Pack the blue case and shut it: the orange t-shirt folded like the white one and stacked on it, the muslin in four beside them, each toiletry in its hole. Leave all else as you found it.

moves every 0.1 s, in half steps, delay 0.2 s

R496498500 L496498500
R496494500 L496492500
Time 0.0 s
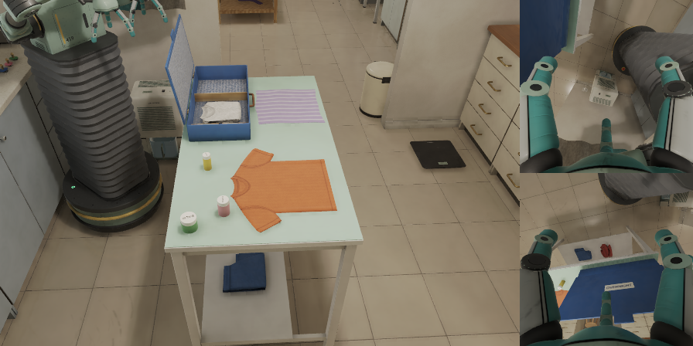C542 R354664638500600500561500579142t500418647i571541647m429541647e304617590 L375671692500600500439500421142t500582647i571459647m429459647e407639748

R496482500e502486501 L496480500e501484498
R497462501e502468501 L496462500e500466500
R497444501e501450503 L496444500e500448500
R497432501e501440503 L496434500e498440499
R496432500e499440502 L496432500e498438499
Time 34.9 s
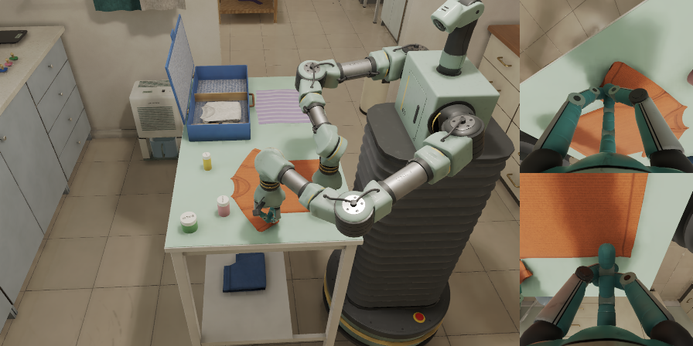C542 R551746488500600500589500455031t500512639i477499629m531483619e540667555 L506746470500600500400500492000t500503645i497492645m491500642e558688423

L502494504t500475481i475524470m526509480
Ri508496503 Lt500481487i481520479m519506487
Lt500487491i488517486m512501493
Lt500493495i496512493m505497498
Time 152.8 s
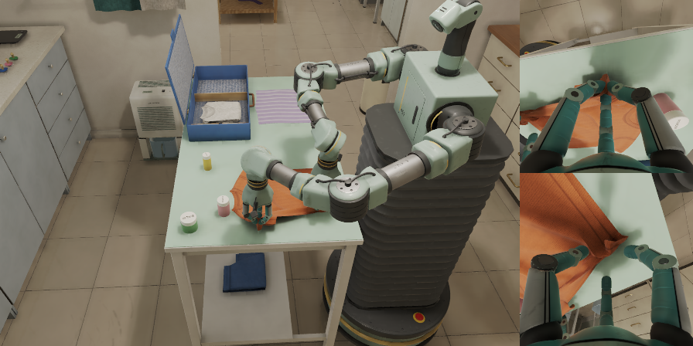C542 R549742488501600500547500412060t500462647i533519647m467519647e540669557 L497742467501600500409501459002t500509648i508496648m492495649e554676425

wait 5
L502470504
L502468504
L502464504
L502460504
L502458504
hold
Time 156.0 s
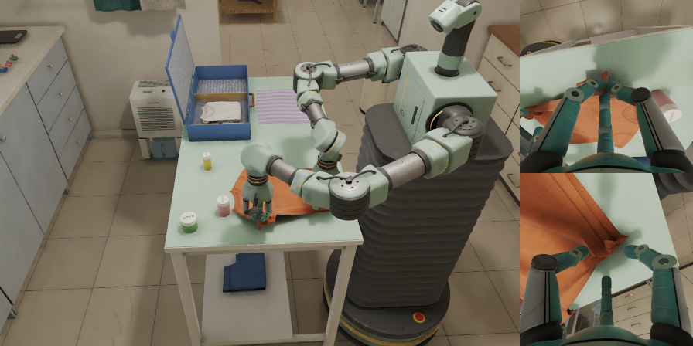C542 R549742488501600500547500412060t500462647i533519647m467519647e540669557 L497738466501600500409501459002t500508648i510496649m495494648e554673424

hold
hold
hold
hold
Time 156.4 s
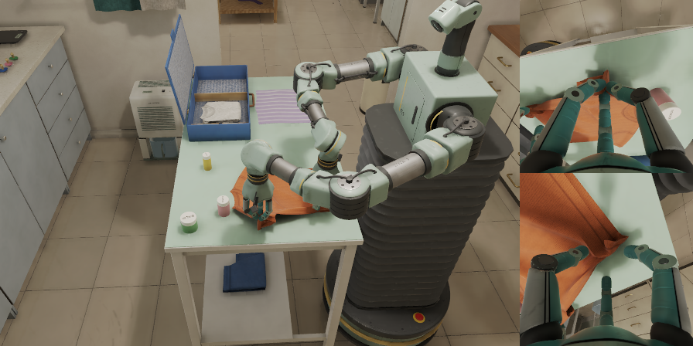C542 R549741488500600500547500412060t500462647i533519647m467519647e540669557 L497737467501600500409501459002t500508647i510497649m496494648e554672424

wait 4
L504464498508500505500
L506466490515500510500
L508468484521500511500
L510468480523500512500
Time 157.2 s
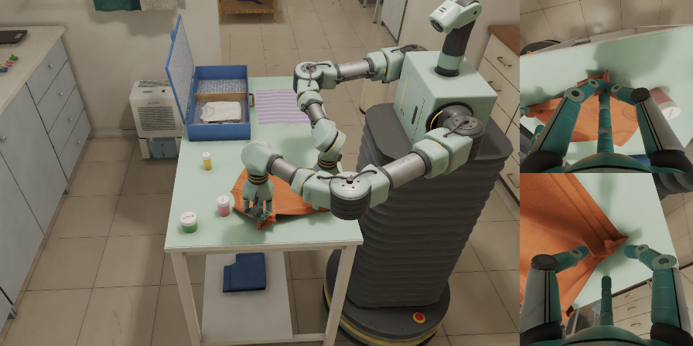C542 R549742488501600500547500412060t500462647i533519647m467519647e540669557 L497737466500600502409501459001t500508647i510497649m496494648e554672424

L512468481526500511500
L512446477526500511500
L512448477526500511500
L511450474526498511500
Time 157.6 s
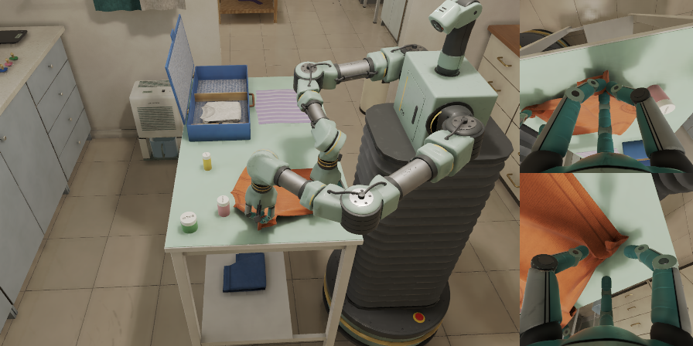C542 R549742488500600500547500412060t500462647i533519647m467519647e540669557 L498737464495599515409501460001t500508647i510497649m496493648e560676416

L513456475527498514500
L513458475525498513500t500468476
L511456479519500512500
L508456484
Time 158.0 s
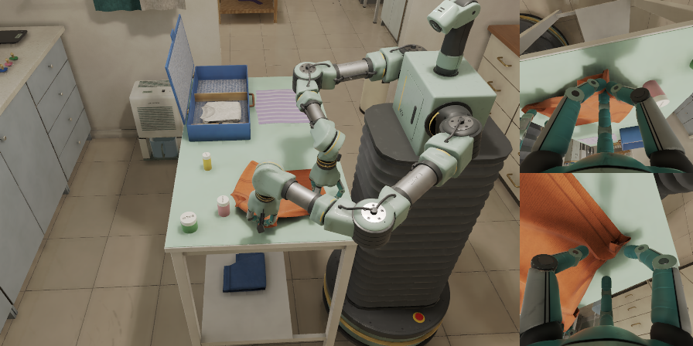C542 R549742488501600500547500412060t500462647i533519647m467519647e540669557 L499736461490595529409503460002t500508647i510497649m496493648e566680408

hold
hold
hold
hold
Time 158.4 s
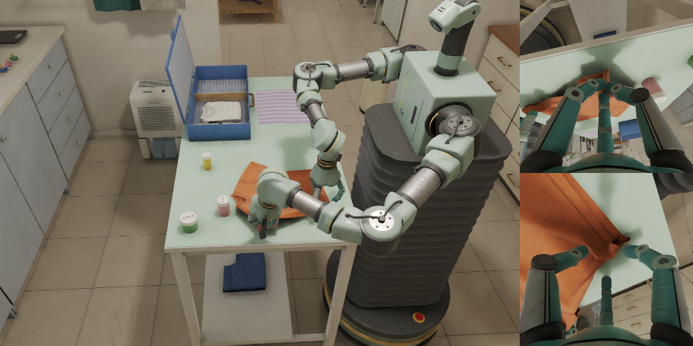C542 R549742488501600500547500412060t500462647i533519647m467519647e540669557 L500737461488593535408503460002t500507647i510497649m496493648e570682405

hold
L508456484508498505500
L510460476516498508500
L512464470521498511500
L514466466525498513500
L514464466525498513500
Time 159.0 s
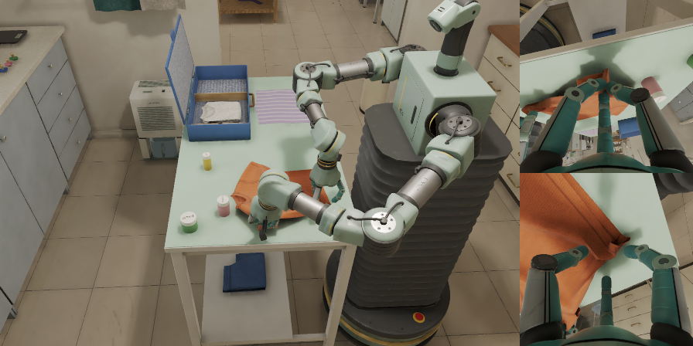C542 R549742488501600500547500412060t500462647i533519647m467519647e540669556 L500737460487592538408503460002t500507647i510497649m496493648e572683404

L515466465527498514500
L515468465528498512500m537526459
L514472462528498512500
L514474462526498511500
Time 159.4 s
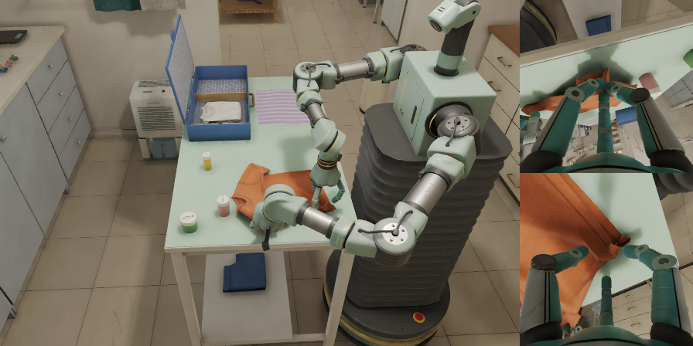C542 R549742488501600500547500412060t500462647i533519647m467519647e540669556 L501738458482585550408504461002t500507647i510497649m496493648e578688400

L514476462523498512500
L514474466517498511500
L512470470510498506500
hold
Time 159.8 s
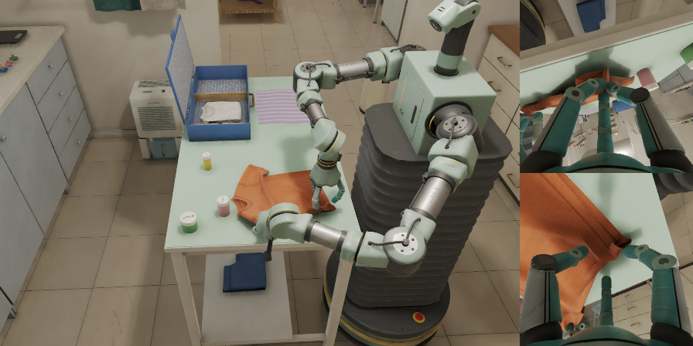C542 R549742489501600500547500412060t500462647i533519647m467519647e540669556 L502739456478576562408504461002t500507647i511497649m496493648e584692397

hold
hold
hold
L511472471507498504500
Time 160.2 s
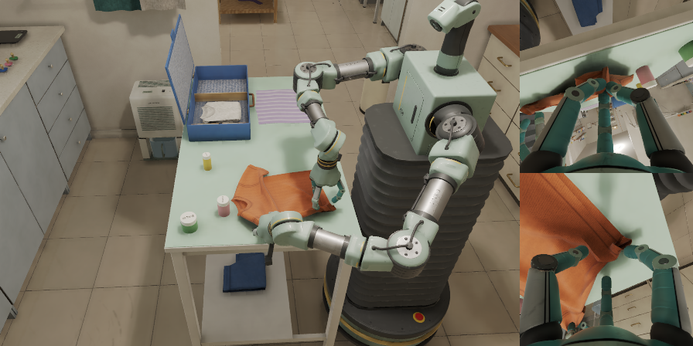C542 R549742489501600500547500412060t500462647i533519647m467519647e540669556 L502739455476572565408504461002t500507647i511497649m496493648e585693396

L514476466515498507500
L516482463520498510500
L515484460522498509500
L515486460524498510500
L515488460524498510500
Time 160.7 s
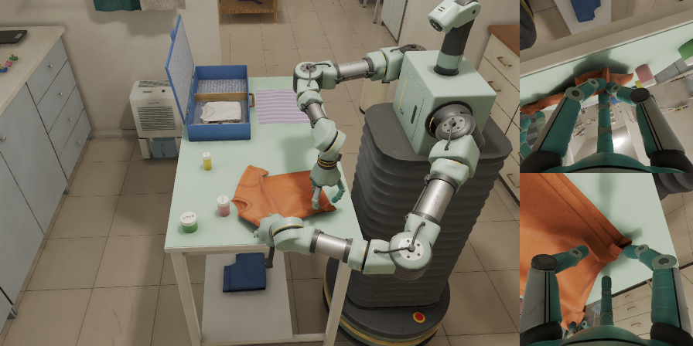C542 R549742489501600500547500412060t500462647i533519647m467519647e540669556 L502740455475568569408504462002t500507647i511497649m496493648e587695396

L515490460524498510500
L514492462524498510500
L514494462522498509500
L516496463522498509500
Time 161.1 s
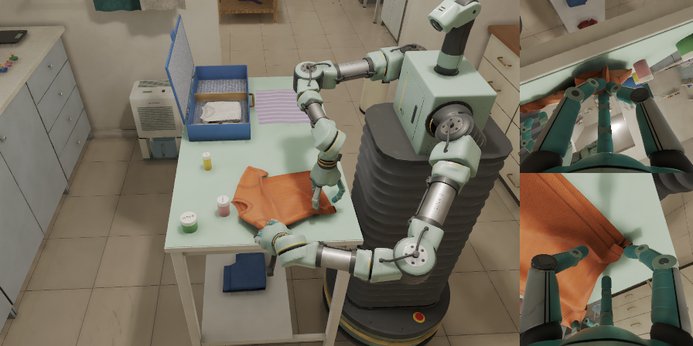C542 R549741489501600500547500412060t500462647i533519647m467519647e540669556 L503742453472557577407505462002t500507647i511497649m496493648e591700396

L515492465
hold
L512484470503498502500
hold
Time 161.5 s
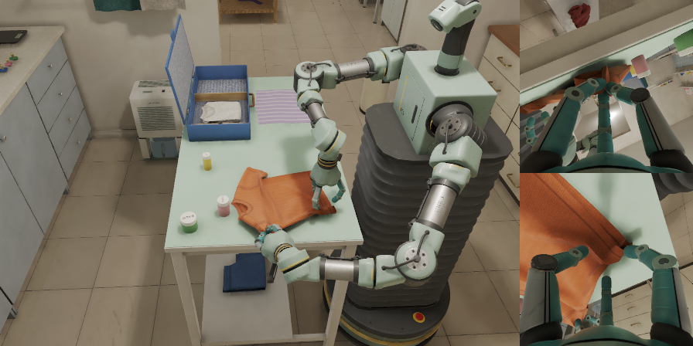C542 R549741489500600500547500412060t500462647i533519647m467519647e540669556 L503743452469546583407505463002t500507647i511497649m496493648e592705397

hold
hold
hold
hold
hold
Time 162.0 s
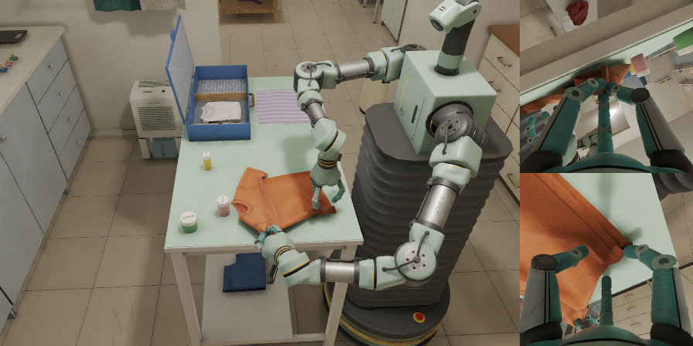C542 R549741489501600500547500412060t500462647i533519647m467519647e540669556 L503744452469544584407505463002t500507647i511497649m496492648e593705398

hold
L515488469505498503500
L516494467513498506500
L517500466516498508500
L517504466520498510500
L515506465520498510500
L516508467520498510500
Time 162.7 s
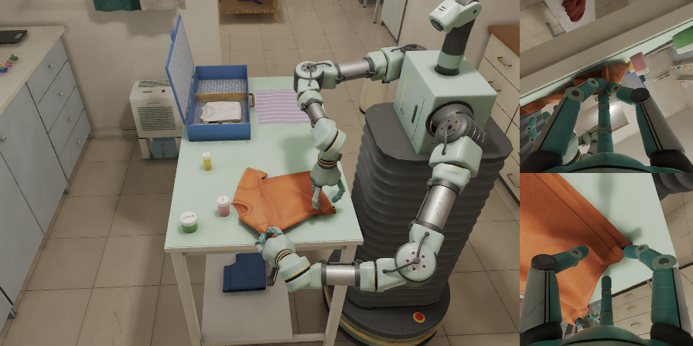C542 R549741489500600500547500412060t500462647i533519647m467519647e540669556 L504745451468539586407504463002t500507647i511497649m496492648e593707399

L516508467521498508500
L515508469519498507500
L515504469513498506500
hold
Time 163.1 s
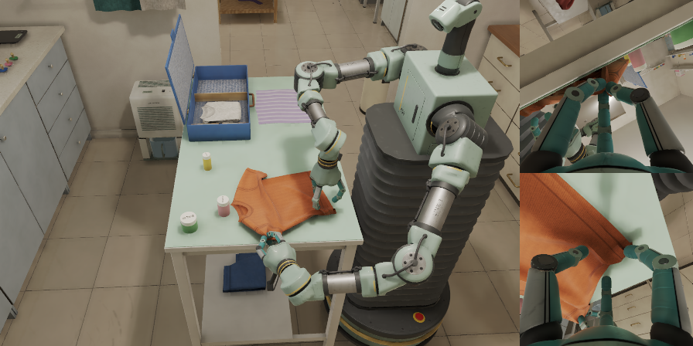C542 R549741489500600500547500412060t500462647i533519647m467519647e540669556 L504747450466527590407503464002t500507647i511497649m496492648e593712402

hold
hold
L514494473501498498500
hold
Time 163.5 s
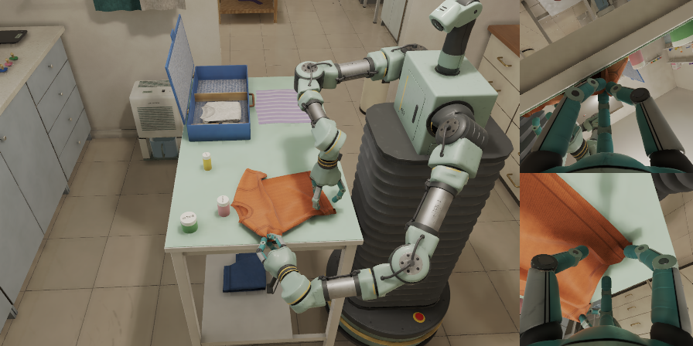C542 R549741489500600500547500412060t500462647i533519647m467519647e540669556 L504748450465521591407503464002t500507647i511497649m496492648e593714404

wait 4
L515494472
L516494470
L518496467
L519496465
hold
hold
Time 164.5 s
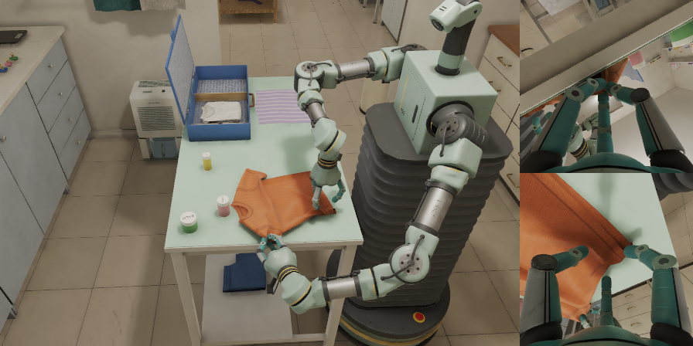C542 R549741489500600500547500412060t500462647i533519647m467519647e540669556 L504748449465521591407503463002t500507647i511497649m496492648e593714404

L516492467
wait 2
L517494466
L519494462
L518494459
L519494458
hold
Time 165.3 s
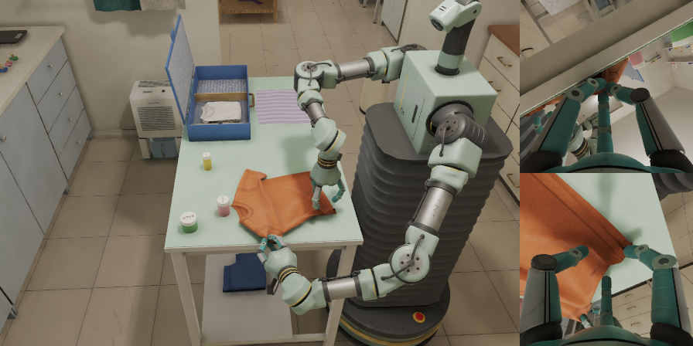C542 R549741489500600500547500412060t500462647i533519647m467519647e540669556 L504748449465521591407503464002t500507647i511497649m496492648e593714403

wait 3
L519492458
L520494456
L521494454
L521494454
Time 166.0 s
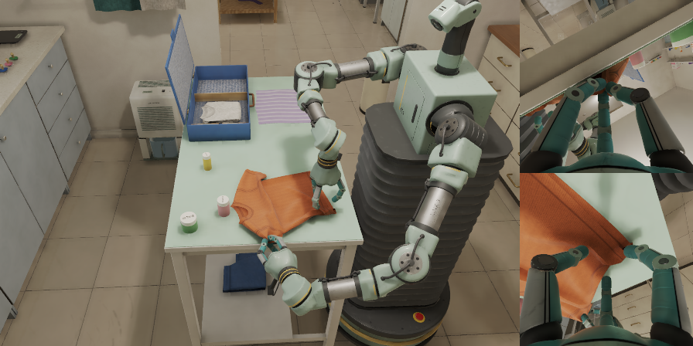C542 R549741489500600500547500412060t500462647i533519647m467519647e540669556 L505748449465521591407503464002t500507647i511497649m496492648e593714403

L520494456
hold
hold
hold
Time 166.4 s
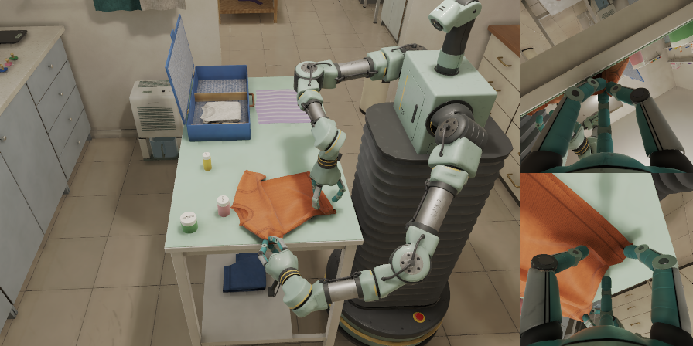C542 R549741489500600500547500412060t500462647i533519647m467519647e540669556 L505748447465521591407503464002t500507647i511497649m496492648e593714403

L518494459
L520494456
L520496453
L520496453
hold
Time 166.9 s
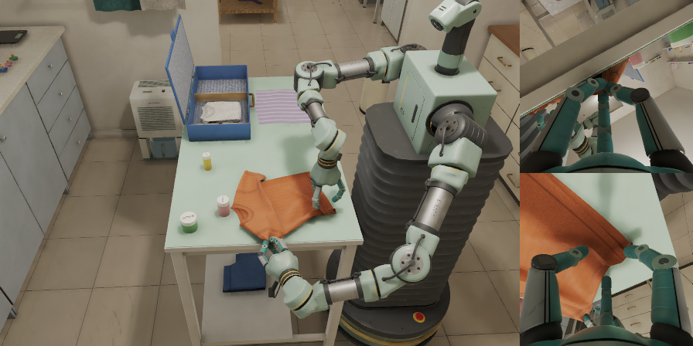C542 R549741489500600500547500412060t500462647i533519647m467519647e540669556 L505749447465520591407503464002t500507647i511497649m496492648e593714403

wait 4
L519494458
L520494456
L520496453
L520496453
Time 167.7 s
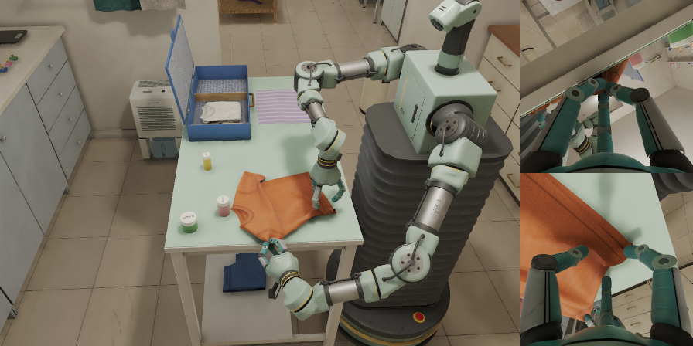C542 R549741489500600500547500412060t500462647i533519647m467519647e540669556 L505749446465520591407503464002t500507647i511497649m496492648e593714403

hold
L519494458
hold
hold
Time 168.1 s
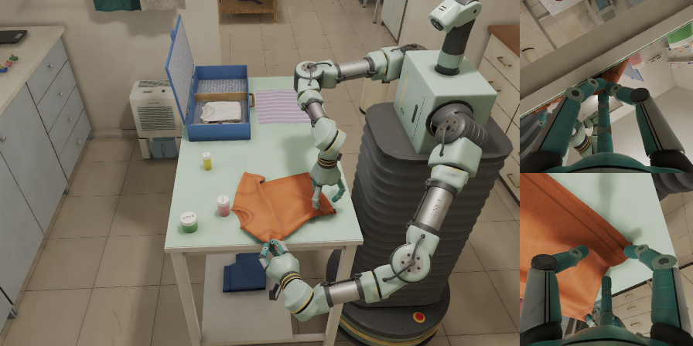C542 R549741489500600500547500412060t500462647i533519647m467519647e540669556 L506749445465520592407503464002t500507647i511497649m496492648e593714403

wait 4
L520496456
L521496452
L523496448
L524496447
hold
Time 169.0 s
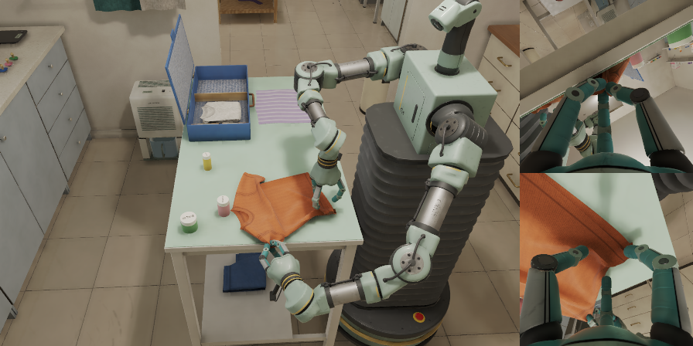C542 R549741489500600500547500412060t500462647i533519647m467519647e540669556 L506749444465520592407503464002t500507647i511497649m496492648e593714403

hold
hold
hold
hold
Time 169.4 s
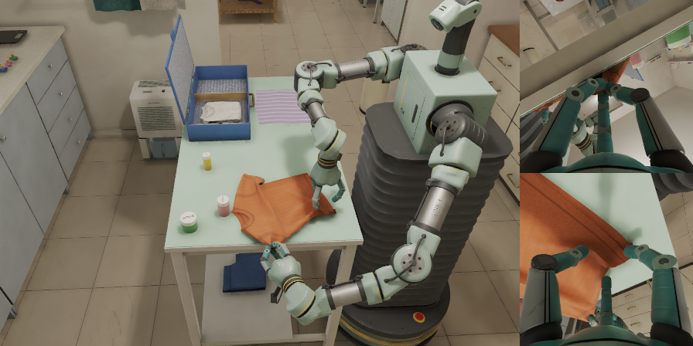C542 R549741489500600500547500412060t500462647i533519647m467519647e540669556 L507749443465520592407503464002t500507647i511497649m496492649e593714402

hold
hold
L520494456
L521496452
L523496448
L524496447i458521459
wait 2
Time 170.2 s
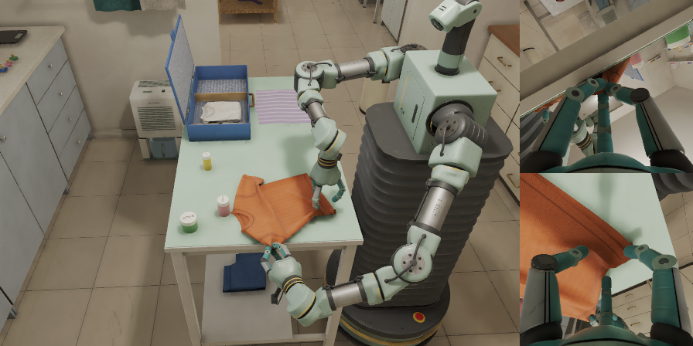C542 R549741489500600500547500412060t500462647i533519647m467519647e540669556 L507749442465520592407503464002t500507647i511497649m497492648e594713402

hold
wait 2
L521496454
L522496450
L524496447
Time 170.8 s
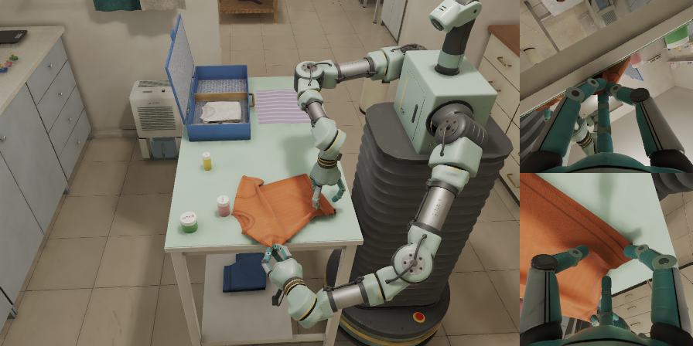C542 R549741489500600500547500412060t500462647i533519647m467519647e540669556 L508749441465520592407503464002t500506647i511497650m497492649e594713402

L525496445
hold
Li457520458
hold
